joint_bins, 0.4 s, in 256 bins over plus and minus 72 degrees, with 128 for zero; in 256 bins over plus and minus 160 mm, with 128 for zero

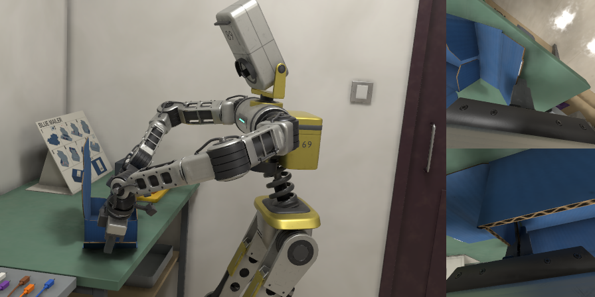R joints 83 32 -113 99 41 -58 -91, 532 -129 826, 56 0 -83, 0 100 0, 2. L joints 83 54 -106 92 95 -49 -144, 500 233 839, 20 -32 -93, 0 94 -33, 0. Torso joints 410. Base. Camera 457 1539 1376, -18 -96 -19, -98 17 7

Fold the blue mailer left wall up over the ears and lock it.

128 128 128 128 128 127 128 1 130 134 129 153 94 145 170 1 128 128 128 128
